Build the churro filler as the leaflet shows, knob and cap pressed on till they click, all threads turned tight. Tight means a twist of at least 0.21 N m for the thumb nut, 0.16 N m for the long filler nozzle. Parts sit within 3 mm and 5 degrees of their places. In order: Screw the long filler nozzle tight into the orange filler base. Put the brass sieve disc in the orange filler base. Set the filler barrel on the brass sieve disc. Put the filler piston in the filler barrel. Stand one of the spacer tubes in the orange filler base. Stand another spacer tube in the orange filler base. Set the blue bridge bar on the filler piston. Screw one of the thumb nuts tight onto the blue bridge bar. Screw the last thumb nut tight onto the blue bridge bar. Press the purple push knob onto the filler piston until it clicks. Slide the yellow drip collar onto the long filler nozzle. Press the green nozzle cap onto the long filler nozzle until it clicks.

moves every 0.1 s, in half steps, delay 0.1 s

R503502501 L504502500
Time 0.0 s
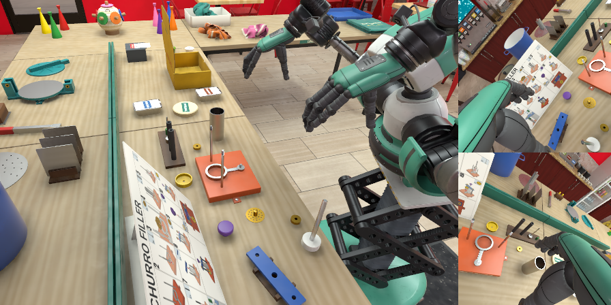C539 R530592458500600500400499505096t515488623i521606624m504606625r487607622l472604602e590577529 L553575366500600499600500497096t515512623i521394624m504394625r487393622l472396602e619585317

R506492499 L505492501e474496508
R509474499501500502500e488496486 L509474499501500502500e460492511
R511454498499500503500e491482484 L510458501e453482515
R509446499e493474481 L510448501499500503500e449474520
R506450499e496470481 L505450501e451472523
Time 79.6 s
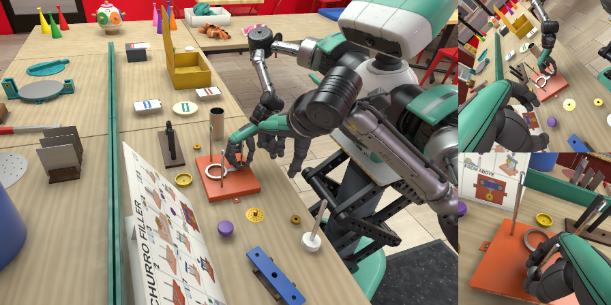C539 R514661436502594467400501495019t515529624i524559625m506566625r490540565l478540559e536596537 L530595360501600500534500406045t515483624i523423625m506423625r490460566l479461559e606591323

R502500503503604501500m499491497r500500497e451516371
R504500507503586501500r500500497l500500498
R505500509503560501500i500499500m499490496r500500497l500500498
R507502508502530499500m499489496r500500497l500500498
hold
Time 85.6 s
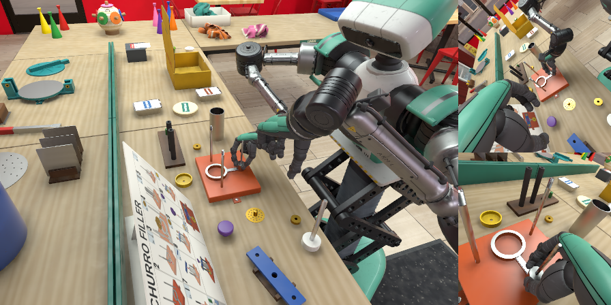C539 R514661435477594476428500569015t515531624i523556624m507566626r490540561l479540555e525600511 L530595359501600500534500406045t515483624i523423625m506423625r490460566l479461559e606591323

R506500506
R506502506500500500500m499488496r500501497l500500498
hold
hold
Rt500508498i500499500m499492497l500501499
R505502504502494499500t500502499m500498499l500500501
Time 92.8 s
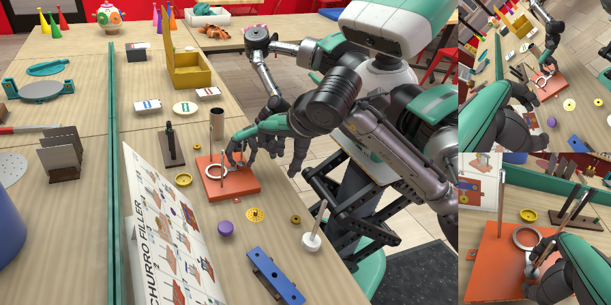C539 R515661437499595468400500505035t515522624i523573625m506572625r490540565l478540557e533593533 L530595360501600500534500406045t515483624i523423625m506423625r490460566l479461559e606591323

Rr500500501
Rl501500501
hold
Rl501500501
Rl500499501
R504502502
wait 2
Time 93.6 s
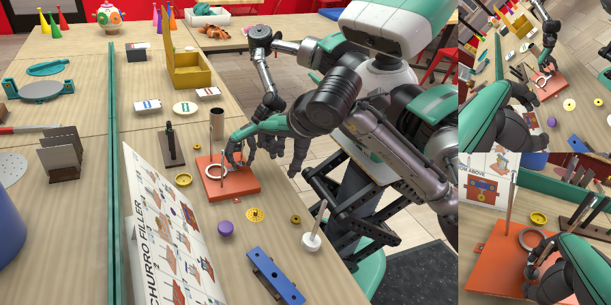C539 R514661437502594467400500493034t515522624i523571626m506571625r490540566l478539560e537593539 L530595360501600500534500406045t515483624i523423625m506423625r490460566l479461559e606591323

hold
R502502503t500504501i500494500m500495500
R502502503500498500500
Rt500505500i500493500m500495500
Rt500506500m500495500
Rt499504500i500499500m500495500
R504502500500506500500t500502499i500496499m500499499
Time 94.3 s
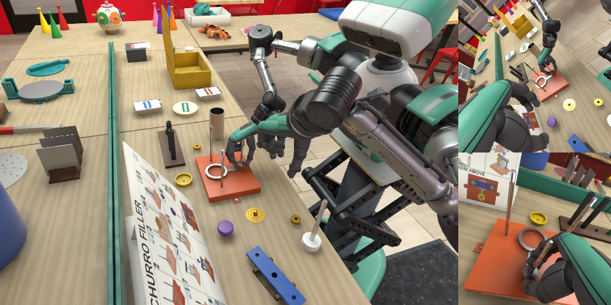C539 R514661438502594467400500492024t515526625i524565626m506565626r490540566l478539560e538593540 L530595360501600500534500406045t515483624i523423625m506423625r490460566l479461559e606591323

R504504500502526499500t501512496i499491497m500495497r500500499l501500499
R507504500502550499500t502523492i498486495m499490495r500500497l501500497e460506435
R509504499500570500500t503530489i497483494m499487494
R508502498501580502500r500500497l501500497e452516396
R506502499503576501500t507525491i498486495m500489495r500500497l501501497e461520400
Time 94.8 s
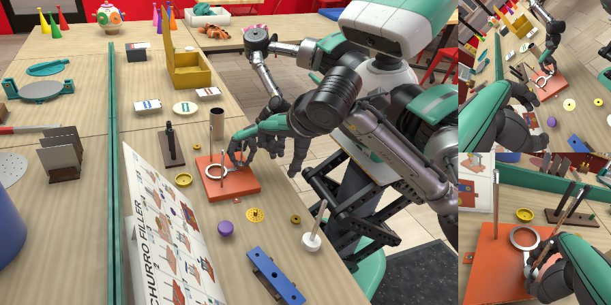C539 R515661437493594468403500523019t512529624i524563626m506564625r490540563l479539557e532595530 L530595360501600500534500406045t515483624i523423625m506423625r490460566l479461559e607591323

R507502500502564499500t511527491i497485495m499486495
R505502501500550500500t513526491m499486494r500500497l500500498
R504502500500538500500t514526490i496484494l500500498
R502502499501522502500t515526490i497483493r500501497l500500498
R501502497
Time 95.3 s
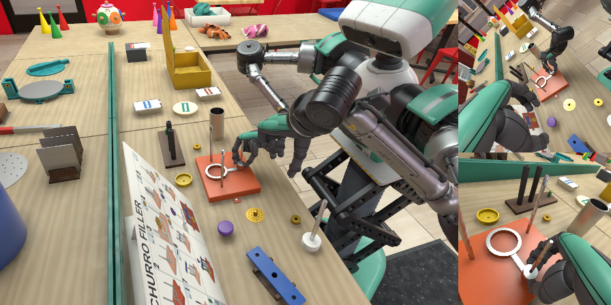C539 R515661438478595476427500568017t508531623i524564626m506562624r490540559l479540553e526600512 L530595360501600500534499406045t515483624i523423625m506423625r490460566l479461559e607591323

hold
Rt516525490i496481493m500489495r499501498l500501499
Rt513519494i497486496m500492497r500501499
Rt504507499i499495499m500497499
R498502497498496501500t499500500i501500500m500501500r500499501l500499501
R496502498498476501500t499499500i500501500m500501500r500499501e503486521
R495502499499452498500t500499500i500502500m500502500
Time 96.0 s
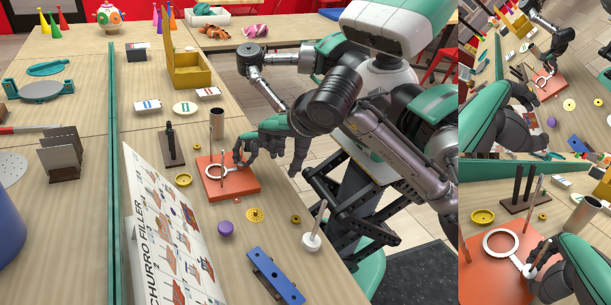C539 R515661438477595477429500570019t508530623i525565626m506563625r490541557l479540552e526600511 L530595360501600500534500406045t515483624i523423625m506423625r490460566l479461559e607591323

R494502501499418498500t501498500i500502500m500502500
R497500502500396500500t508500501i499494499r500500508l501499507e544472620
R500500504498404501500t508500501i499492499
R500498504498426501500m500501501
R501500502498458501500t501507499i499496499m500498500
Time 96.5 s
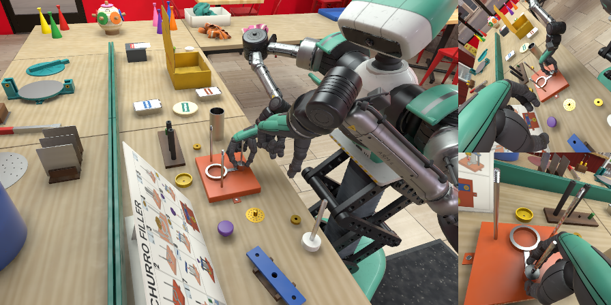C539 R514661437497595468401501511024t513526624i525563626m506566625r490540564l479538558e533594533 L530595360501600500534500406045t515483624i523423625m506423625r490460566l479461559e606591323

Rt500518495i498492497m500493498r500500498l500501499
Rt501528490i497487495m500488495r500500497l501500497
R504500502500504500500t501528489i497485494l501500497
R504500502500524500500t501528489i497484494m499489495r500500497l501500497e478498466
R505500501500550500500t501527490r500500497
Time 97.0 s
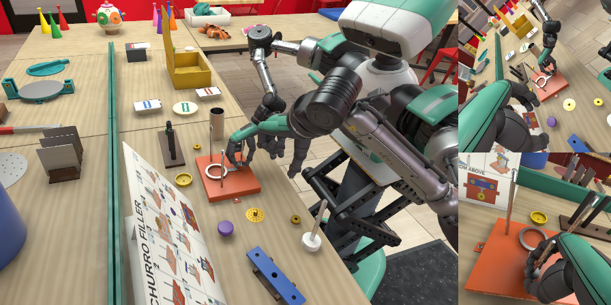C539 R515661437502595468400500493020t514529624i524563626m506564625r490541563l479539557e537594539 L530595360501600500534500406045t515483624i523423625m506423625r490460566l479461559e607591323

R505500501501572502500m499488495l500500498e452510408
R505502501501580502500r499500497l500500498
R506500503501576502500
R506500503500566500500t510526491i497487495m500486494r500501497l500501498e475520417
R506500503502552499500
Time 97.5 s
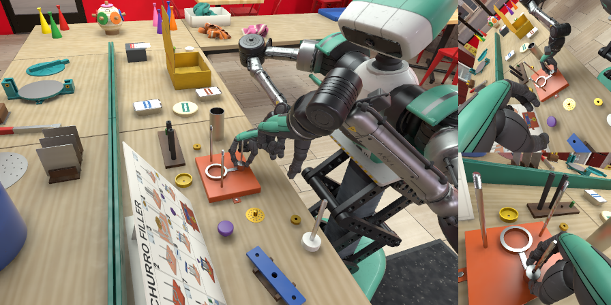C539 R515661437484594471412500548017t505531623i524561625m506564625r490540559l479539553e528597520 L530595359501600500534500406045t515483624i523423625m506423625r490460566l479461559e606591323

R505498501502538499500t514525491i497486495m500488495
R504498500500522500500r499501499l500501499
Rt512519495i498489497m499492497
Rt504506499i499496499m499497499r500500499
Rt500499500i499501500m500500499r501499500l500499501
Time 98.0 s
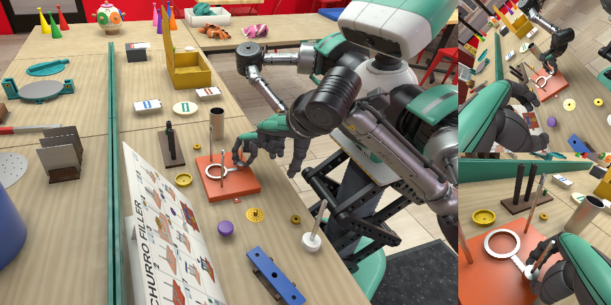C539 R515661437477594477429500571016t504532622i525562626m507563624r490542557l478541551e525600510 L530595360501600500534500406045t515483624i523423625m506423625r490460566l479461559e606591323

Rt501498500i499502500m500501500
Rt501498500m500501499
Rt502498500i500502499m500502499
R503502501t503494501i500506500m500506500r500500502l501500501
Rt508493502i500507500m500507501r500499504l501500502
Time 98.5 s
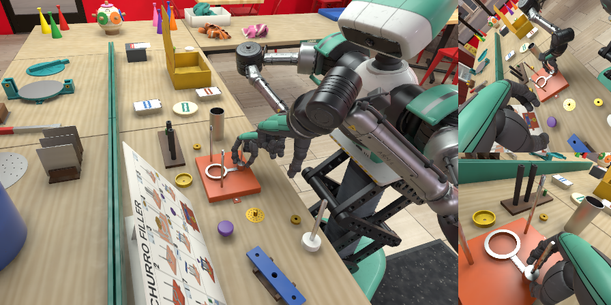C539 R515661437477594477429500571023t504528622i524565625m506566624r491541557l478540552e525600510 L530595360501600500534500406045t515483624i523423625m506423625r490460566l479461559e606591323

Rt509495502i500505500m500504501r500498504l501499505
R503500501t507499501r499500505
R504490500
R505474501t502501500r500501503l500500502
R504450502r500500502
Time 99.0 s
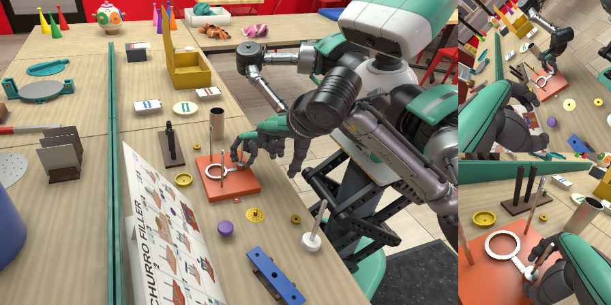C539 R515659437477594477429500571034t514523624i524571625m506571625r490540563l479539557e525599510 L530595360501600500534500406045t515483624i523423625m506423625r490460566l479461559e606591323

R503426501t501500500r500500502l500500502e500468504
R504406495502496499500e501440497
R505396488504492500500e504408491
R507396473506482499500e511392482
R511408455510472497500t500502500i499497500m500498500e516394472
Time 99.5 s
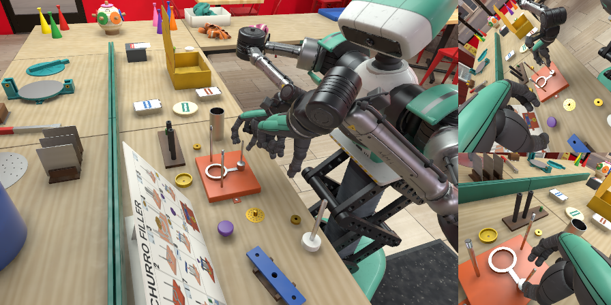C539 R515637436478595477427499568033t515523624i524571625m506571625r490540566l479539560e526586511 L530595360501600500534500406045t515483624i523423625m506423625r490460566l479461559e607591323

R517452433514456496500t501504500i499498500m500499500e512434456
R520496415519442496500t501513498i499494499m500495499r500500498l500501498e500476444
R522542409520436495500t500501500i500499500m500499500r500500501l500501500e491512436
R517562409520436495500t500497500r500500501
R519572413518438494500m500501501l500500501
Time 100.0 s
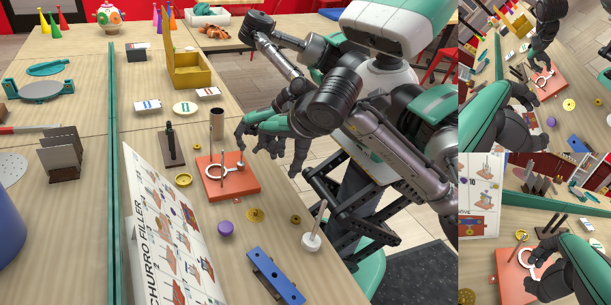C539 R519633416490598485404495529023t515530624i523567625m506568625r490540565l479540559e528570499 L530595360501600500534500406045t515483624i523423625m506423625r490460566l479461559e607591323

R521576416518440494500
R521580421516444495500e496542440
R520584426514450496500e498546441
R514580441510460497500e500546452
R511574459506472499500e500546463
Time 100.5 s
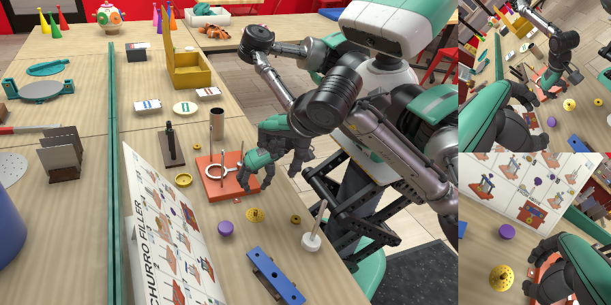C539 R523652396499600498402499480028t515525624i523568625m506569625r490540566l478539560e527578483 L530595360501600500534500406045t515483624i523423625m506423625r490460566l479461559e606591323

R509558479502484499500e499538478
R508542493
R504522500500498500500
hold
hold
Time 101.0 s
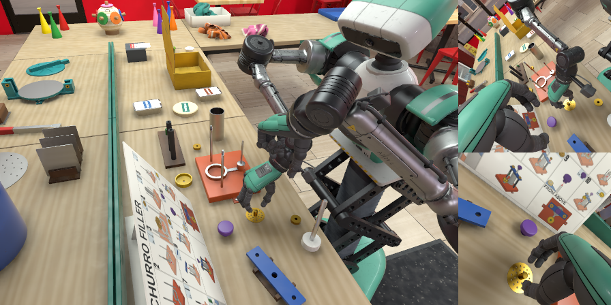C539 R524662392500600500405500470028t515525624i523568625m506569625r490540566l478539560e527584478 L530595360501600500534500406045t515483624i523423625m506423625r490460566l479461559e606591323

hold
R504516502
R504530502t500502500i500498500m500497500
R505538501t500503500i500499500m500498500
R504534500t500507499i500496499m500496499r500500497l501500498
R505522501t500503500i500496500m500496500r499500500l501500500
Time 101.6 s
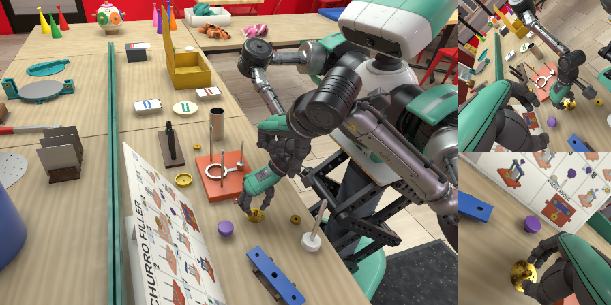C539 R524667392500600500405500470025t515527624i523567625m506567625r490540566l478539560e527587477 L530595360501600500534500406045t515483624i523423625m506423625r490460566l479461559e606591323

Rt500503500i500496500m500495500r500500501
Ri500497501m500496501
Rt500502500i500496500m500495500
Rt500503501i500495500m500495500
Ri500494500m500494500
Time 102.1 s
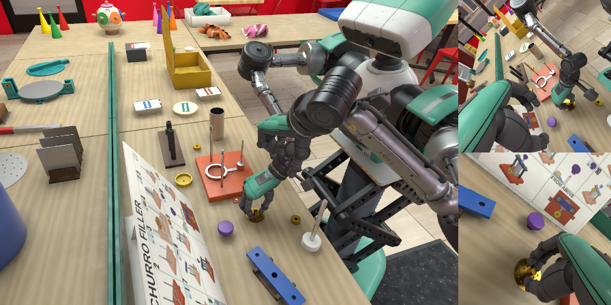C539 R525669392500600500405500470015t515531624i524562626m506560626r490540566l479539560e527588476 L530595360501600500534500406045t515483624i523423625m506423625r490460566l479461559e606591323

Rt500504500i500495500m500495500
Rt500506500i500494500
R503504501t500506500i500494500m500500499
Rt500503499i500498499m500498499
Rt500507497i499498498m500495498r500500498l500500499
